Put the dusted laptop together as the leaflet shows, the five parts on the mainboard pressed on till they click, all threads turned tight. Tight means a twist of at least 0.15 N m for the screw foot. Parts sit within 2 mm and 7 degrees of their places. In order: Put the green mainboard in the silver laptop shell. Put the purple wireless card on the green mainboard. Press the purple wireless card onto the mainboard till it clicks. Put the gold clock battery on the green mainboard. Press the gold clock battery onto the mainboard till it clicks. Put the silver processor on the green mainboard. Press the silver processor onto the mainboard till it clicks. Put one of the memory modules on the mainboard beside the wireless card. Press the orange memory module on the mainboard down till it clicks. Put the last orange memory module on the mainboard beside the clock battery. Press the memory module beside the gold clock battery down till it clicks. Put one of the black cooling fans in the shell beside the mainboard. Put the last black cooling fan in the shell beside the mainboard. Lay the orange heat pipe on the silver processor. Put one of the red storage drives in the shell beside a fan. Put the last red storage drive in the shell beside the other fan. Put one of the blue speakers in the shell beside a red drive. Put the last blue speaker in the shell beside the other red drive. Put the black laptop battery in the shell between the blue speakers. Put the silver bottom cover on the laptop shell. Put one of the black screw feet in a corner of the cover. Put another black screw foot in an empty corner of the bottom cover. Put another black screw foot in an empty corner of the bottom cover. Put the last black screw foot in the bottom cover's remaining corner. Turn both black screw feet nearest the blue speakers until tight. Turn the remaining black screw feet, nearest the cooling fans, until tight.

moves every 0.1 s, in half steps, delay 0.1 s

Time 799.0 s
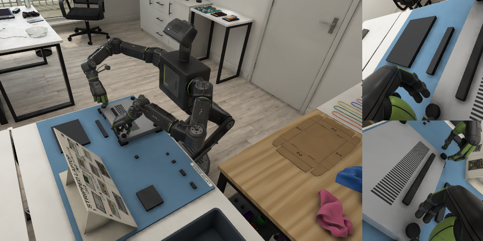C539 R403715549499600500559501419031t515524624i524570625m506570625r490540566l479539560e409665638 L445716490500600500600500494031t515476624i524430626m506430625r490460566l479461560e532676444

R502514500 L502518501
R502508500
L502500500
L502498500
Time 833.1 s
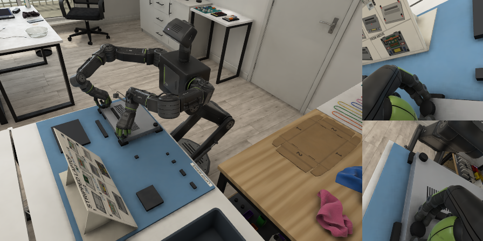C539 R403719549500600500596500529022t515527625i523564625m507564626r490540566l479539559e405662607 L445720490501600500538500592021t515472625i523435626m507436626r490460566l478461560e503648459

R502498500500586502500t500507498i500499499m499496499 L502500500502586500500t501490497m499506497
R500498500498604500500t501512497i499497498m499494498r500500497l500500498 L502500501502604500500t500488497i499507498m500506498r500500497e590504454
R500498502498606500500t501513497i499494498m500493498l501500497 L503500503500606502500t500487496i499507498r500500497l501500498
R502498501498598500500m500494498r500500497 L502500501500600502500t499487497l501500498
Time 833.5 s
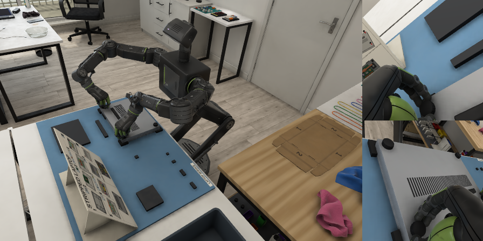C539 R403719549499600500595501468019t515530624i524564625m506563625r490540564l478540558e405661619 L445720490501600500584499554018t516471624i524437625m506438625r490460563l479461557e516648452

R502498500498590500500r500500497l501501498e517492580 L504500501500592500500t499488497m500506498r500500497l500500498e564496483
R502498500498582500500r500500497l501500498 L502500501502582500500r500500497l500500498
R500496500498572500500t502510497i499496499m500495498l500500498 L502500501502572500500e524488498
R500498500500564500500r500500497l500500498 L502500501502564501500r500499497l500499498
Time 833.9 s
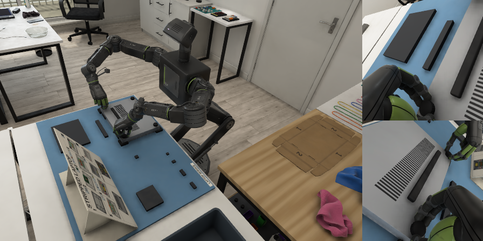C539 R403719549499600500556501417018t514530624i523563625m506563625r490540561l479540555e409660636 L445720490501600500600499491018t515470624i524438625m506438625r490460559l479461554e529648447

R502498500500560500500l500500498e516474533 L502500501500560502500e510522491
R500498502500562500500r500501497l500501498 L502500500500562500500
R500498502500564500500 L502500500500564500500r500499499l500499499
R502498501500564500500 L502500500500564500500
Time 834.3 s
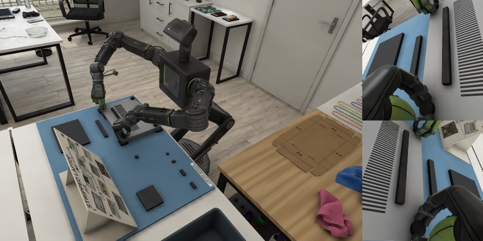C539 R402719549499600501513501401018t515530624i523563625m507563625r491541558l479540553e412655644 L445720490501600500585499448018t515470624i524438625m506438625r490459557l479460552e531651446

R502498501500564500500t501509498i499495499r499501499l500501499e507490511 L502498501500564500500
R502498501500564500500e501508506 L502500501500566500500r499499499l500499499
R502498500500564500500t501510498m499494498r499501499l500501499 L502500500500566500500
R502498501500568502500r500501499 L502500501500570500500
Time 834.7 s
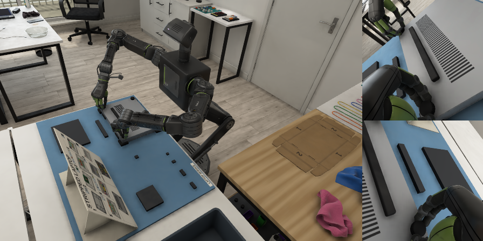C539 R402719549499600500466500406018t515530624i523563625m507563625r490542557l478542552e414653647 L445720490501600500552500414018t515471624i524438625m506438625r490458556l478458551e527659446

R500498500500578502500t502511497i499494498m500493497r500502499 L502500501500578500500
R500498500500586500500 L502500500500584500500e430516525
R500498500500594500500 L502500500500592500500
R500498500500602502500t501511497 L502500501500602500500e412502545
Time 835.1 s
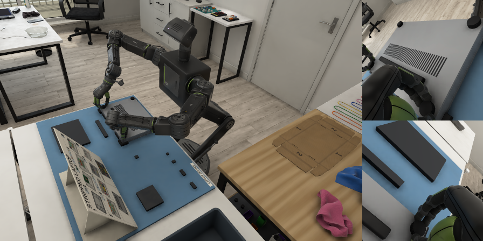C539 R402719549499600500419499441018t516530624i524564625m507563625r490543556l478542551e411652640 L445720490500600500495500400018t516470624i524438625m506438625r490458556l478458551e514665449

R500498502500608502500e483490393 L504500501500608500500
R500498502500606502500 L504500499500606500500
R500498502500574502500t503510498i499495499m499495499 L502500500500572500500t494488496m501504498r500499500
R502498501t505512497m499495498 L504500499498530500500
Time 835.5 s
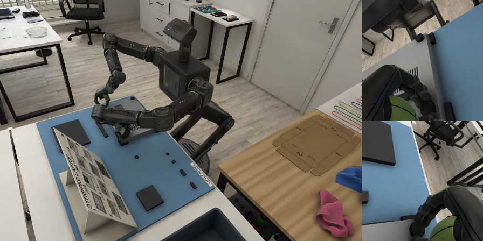C539 R403719549498600500401498512018t512529624i523563625m507563625r490543556l478542551e407650619 L445720490500600501428501430017t520471624i524438625m506439625r490458556l478458551e497665459

Rt506513497
R502498500500502500500t506512497 Lt491488496
Rt506512497i499494498
hold
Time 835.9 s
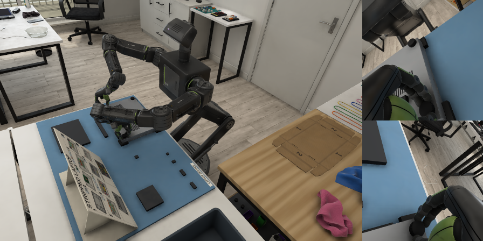C539 R403719549498600500402498518018t512530624i524563625m506562625r490543556l478542551e407651615 L445720490500600500424500435017t519470624i524438625m506438625r490457556l478458551e495665461

Rt506510497i499495498 Lt493490497i499505499
R500498500500498500500t502504499i499498499m500498499 L500498502500500500500t497496499i499502499m500502499
R500496500500494500500t500499500i500501500m500501500 L500496502500494500500t500501500i500499500m500499500
R502494500500462500500t500497500i500503500m500503500e504494534 L500496502500462500500t500503500i500497500m500497500
R502494500500422500500t500496500i500505500m500505500 L502494501500422500500t500504500i500495500m500495500e549496464
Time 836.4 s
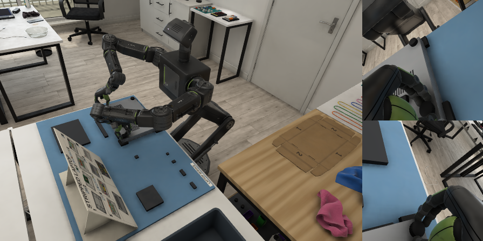C539 R403719549498600500401498513020t512528624i524564625m506563625r490543556l478542551e407651616 L445720490501600500428500431020t519472624i524437625m507437625r490457556l478458551e495665461

R502494501500400500500t502493500i500508500m500508500r500498504l501498502e514506604 L504494499498400500500t498507500i500491500m500491500r500502503l500501503
R503496503500394500500t502495500r500499503l500499503 L504494499498394500500t497505500i500493500r500503504
R502496501500400500500t502497500r500498507l501498505 L502496500500400502500t497503500m500496500r500502507l501502506
R502500500500408500500t502499500r500500504l500499504e522508569 L502500500502408501500l500501503
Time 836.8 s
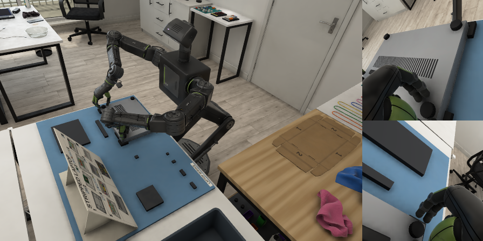C539 R402718549498600500417499444034t513522624i524572625m506571625r490542559l478541553e410652635 L445720490501600499492499400035t517478624i524429625m507428625r490459559l478459554e509664452

R502498500500416498500r500500504 L501498498500416502500t499500500r500500504l500500503
R502498501500424498500r500500502l500500502 L501498498500426500500l500500502e556476485
R500498502500430500500r500500502e508498515 L502498500500432500500r500500502
R498498500498434500500l500500502 L500498502500434500500r500500502
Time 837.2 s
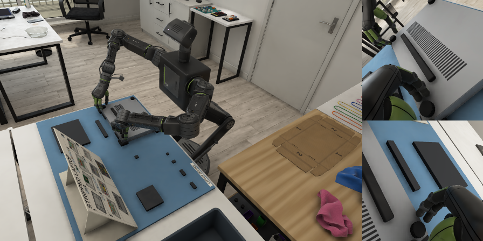C539 R403719549498600501464501407035t515522624i524572625m506572625r490541564l478540557e414653646 L445720489501600500550499413035t516478624i524428625m507428625r490460564l478460558e524661446

R500498498498436500500r500500502e494526501 L500498502500436502500l501500501e531458499
R500502500500436500500r500499501e489548496 L502500500500436500500
R502502501500436500500r500499501e487552487 L502500500500438500500
R502500501500454500500r500499501l501499501 L501500504500456500500l500501501
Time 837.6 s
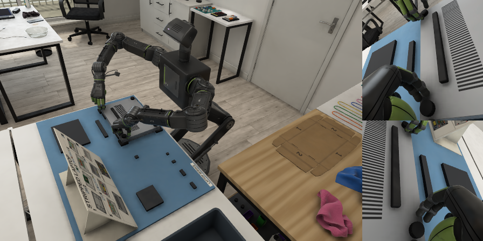C539 R402719549498600501511501401035t515521624i524572625m506572625r490541565l478540559e413658646 L445720489501600500584499447035t516478624i524428625m507428625r490460566l479460559e531652446

hold
L502498500500496500500
R504498499500500500500
hold
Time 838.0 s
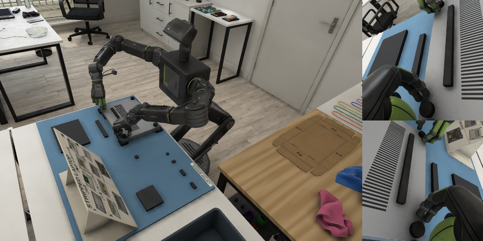C539 R402719549499600500526501403035t515521624i524572625m506572625r490540566l479539560e411662644 L445720490501600500591499459035t516478624i524428625m507428625r490460566l478461560e531647447

hold
R500498502
R500500502
hold
hold
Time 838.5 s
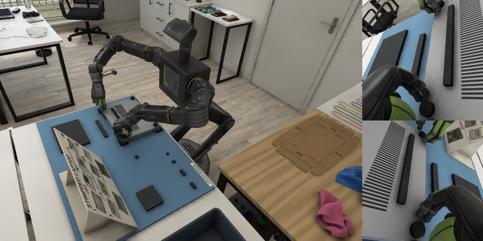C539 R403719549499600500526501403035t515521624i524572625m506572625r490540566l479539560e411662644 L445720490501600500591499458035t516478624i524428625m507428625r490460566l478461560e531647447

R502498501500502500500t500502500i500499500m500499500 L502498501500500502500t499498500i500502500m500502500
R503498503t500504500i500496500m500496500 L502498500500502502500t499495500i500504500m500505500
R503498503500502500500t500504500 L502498500i500504500
R500498502500504500500t500504500i500496500m500496500 L502496500500504500500t500496500i500505500m500505500
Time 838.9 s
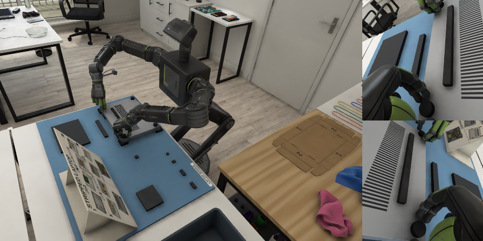C539 R403719550499600500525501403031t515524624i524570625m506570625r490540566l479539560e412662645 L445720490500600500591500458029t515475624i524431625m507431625r490460566l478461560e531648447

Rt500503500i500496500m500496500 L502498501500504500500t500496500i500505500m500505500
R502498500498504500500t500503500m500496500 L500498500500504500500i500505500m500505500
Rt500503500i500496500m500496500 Lt500496500i500505500m500501500
R502498500500508500500t500503500i500496500m500496500 L502498501500508500500t500501500i499500500m500501500
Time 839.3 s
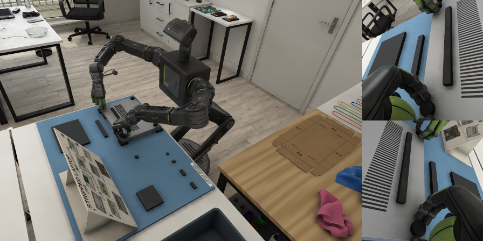C539 R402719549499600500522500402023t515528624i524566625m506565625r490540566l479539560e412662645 L445720490500600500589500455021t515472624i524436625m507436626r490460566l478461560e531648447

R502498500500530500500t500504500i500496500m500501500 L502498501500530500500t501491498i499503499m499505498r500500499l501500499e500542492
R502498501500552500500t500503499i500499500m500498499 L502500500500552500500t502482494i498508497m499509496r500500497l501500497e497576486
R502498501500564500500t502513497i499496499m500494498r500500498l500501498 L504500499500564500500t502475491i498512496m499511495e486580491
R502498500500568500500t504521493i498492497m500488496r500500497l501500497 L502498500500568502500t501477492r500500497
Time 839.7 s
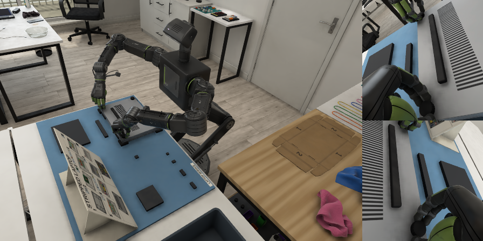C539 R402719549499600500489500401019t514530624i524563625m506565625r490540566l479539560e413660648 L445720490500600500570500429017t517469624i523437625m505437625r490460564l479461557e530661445

R502498500500570500500t503522492i498490496m500489495e498514499 L502498500500570502500i499512496m500511495r500500497l501499497
R500496500500558500500t504523492i498489496m499487495r500500497l501500497e494528493 L502498501500560500500t497480493i499513496m501511496
R498496500498532500500i498490497r500500497 L503498503500532500500t494480493r500500497
Rt507522492l500500497 Lt492480493r500499497l500500498
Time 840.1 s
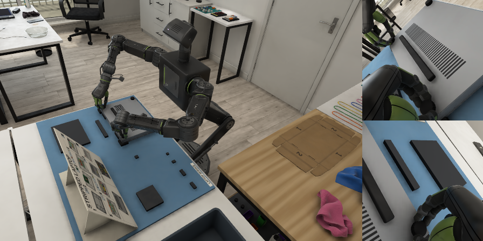C539 R403719549499600500453499412017t511531624i524562624m506564625r490540563l479539556e413663648 L444720489500600501539501408016t522468624i524437625m505439625r490460561l479460555e524665446

R499496502500502502500r500500497l500500498
Lt490480492m501509496r500499497l500500498
Rr500501497l500501498
R498496500500512500500 L507498503498512499500
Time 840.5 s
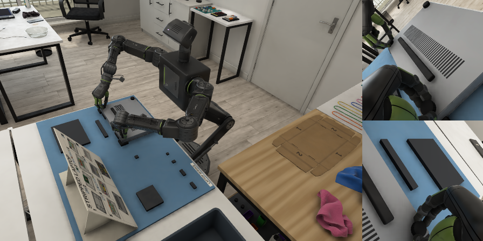C539 R403719549498600500452499413016t512531623i524562625m506564625r490540559l479539554e413663648 L444720489499600501538501407016t519469624i524437625m506439625r490459558l479460552e523666446

R499496502500534500500 L507498503498534499500t492479492i498512496r500499499l500499499
R500496502500540500500i498489496r499501498l500501499 L504498501500540500500
R500498500500524500500 L502498501500524500500
Lr499499499l500499499
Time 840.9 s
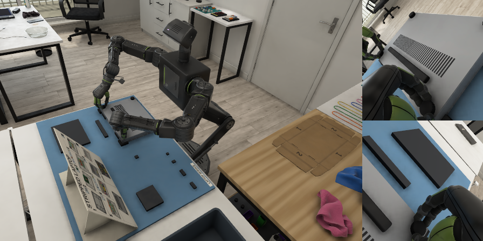C539 R402719549499600500435499424016t514531624i524562625m505563625r490541557l478541552e412663646 L445720489500600501519501402017t515469624i524438625m506438625r490458557l478459551e519667447

R500496502r500502499l500501499
hold
R500498502500516500500 L502498501498518500500
R500498502500548500500 L504498501498550500500
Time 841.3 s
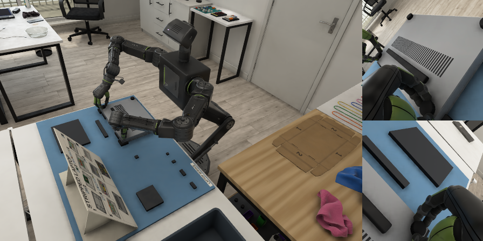C539 R402719549499600499431499428016t514531624i525562625m505563625r490543556l478542551e411663644 L445720490499600501513501401017t514469624i524438625m506438625r490458556l478458551e517668448

R500496502500558500500 L504498501498558499500e447500521
R500496502500536502500 L502498501500536498500
hold
hold
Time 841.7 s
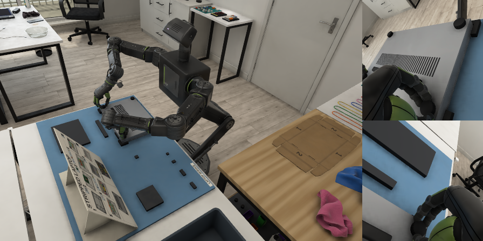C539 R403719549498600499414498449016t513531623i525562625m506563625r490543556l478542551e409662638 L445720490500600501486501401017t515469624i524437625m506438625r490458556l478458551e511668451

R501498504502536500500 L504498501498536500500
R499498504502564500500 L504498501498566500500
R499498502500550500500 L504500501498550499500e460496522
Rt509522493i497491497m500487494
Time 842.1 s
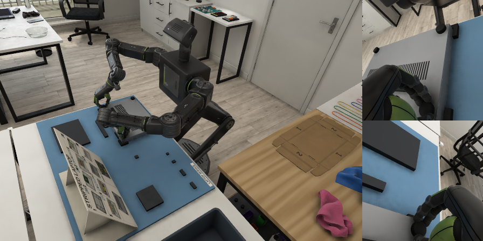C539 R403719549498600500403498474016t510531623i525561625m506564626r490543556l478542551e407663631 L445720490500600501459501409016t516470624i524440625m506437626r490458556l478458551e505669454

L502500501498504500500i498508497r500499500
Rt512522493
Rt510517495i498493498m499490496 L500500500500508500500
Rt503506499i500497499m500497499 L500500500498536500500
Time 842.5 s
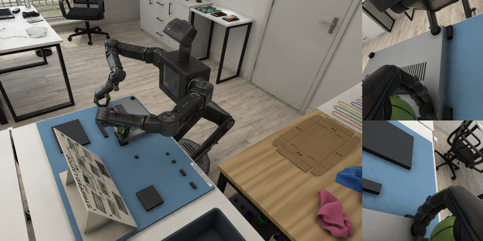C539 R403719549498600500402498478017t510531623i524561625m507564625r490543556l478542551e407663629 L445720490500600501456500410017t516470624i523440625m506437626r490457556l478458551e504668455

Rt499499500i501501500m500501500 L502500501498562500500m499512494
Rt499497500i500503500m500504500 L502500501500548498500
Rt499496499i500505500m500506500
Rt503492500i500509500m500508500r500498503l500498504 L504502499500504500500
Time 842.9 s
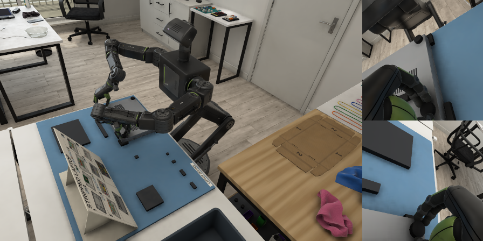C539 R402719550498600500402498478024t509527624i525565625m506567625r490543556l478542551e407663629 L445719490500600500431500428015t514469623i523440624m505438624r490457556l478458550e497668459

Rt504494500i499507500m500505500r500497504l500499503 Lt497483494i499506498m501508497
Rt505496501r500499505l501498506 Lt497489497i500502500m501506498r500500501l500500501
Rr500499503l501500503 Lt505494499m500505499r500501502l501501502
Rl500500503
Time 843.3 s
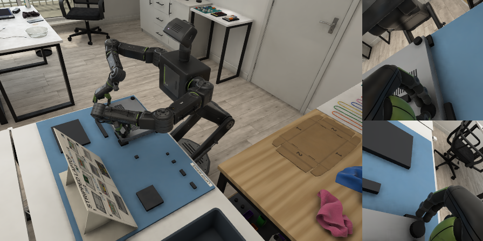C539 R402719550498600500402498478035t514521624i524572625m506572626r490541561l478540556e407663629 L445719490500600500430500428009t511465622i523443624m506438625r490457557l478458551e497668459

Rr500500502l500500502 Lt505492498i500501500m499506498
Rr500500502 Lt504491497i499502499
Rr500500502 Lt504489497m500507497
Rr500500502l501500501 Li499503499
Rr500500502 Lt504487496m500508497
Rt501488500i500512500m500512500r500500502 Lt504491497i500501499m500505497
Ri500513500l500499501 Lt503505501i501490502m500494500r500501503l500500503
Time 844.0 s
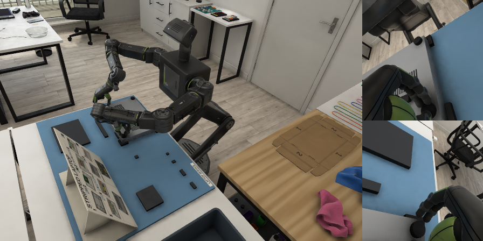C539 R402719550498600500402498478036t514521624i524572625m506572626r490540564l479540559e407663629 L445719490500600500430500428009t512465622i523443624m506439625r490458558l479459552e497668459

Lt503520502i501478502m500481501l500501503
Rt500496500i500504500 Lt502526502i502475502m500478501r500502507l501502506
Lt502528501i500482500m500483500l500501504
L502500500t501514500l500500504
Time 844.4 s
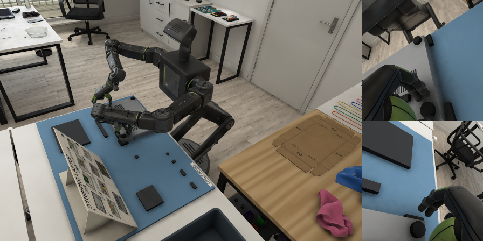C539 R402719549498600500402498478059t515510624i524584625m506584626r490540566l478539560e407663629 L445720490500600500430500428041t515479624i524424626m506423626r490459562l479460556e497668459

R504496499 Lt500504500
Lr500500501
R502486501e501500498 L502486500t500498500e500486500
R499468506e504482507 L506466499
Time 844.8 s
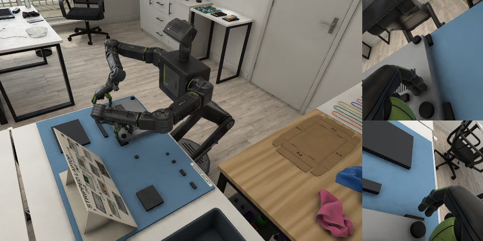C539 R403719549498600500402498478060t515509624i524585625m506584626r490540566l478539560e407663629 L445720490500600500430500428061t515492624i524416625m506416625r490460566l478461560e497668459

R498446519 L517442492
R497428538 L535424482
R496422552 L549416474
R493422559 L557420472e549460474
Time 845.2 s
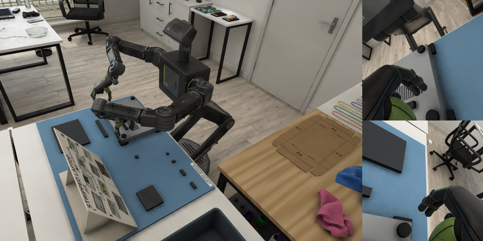C539 R402709554498600499402498478060t515509624i524584625m506584626r490540566l478539560e408658634 L448709488500600500430500428060t515491624i524416625m506416625r490460566l478461560e501662457

R494434553 L549432474
R497450538 L538448479e532468488
R497470521 L524470488e519480494
L511488495e508490498
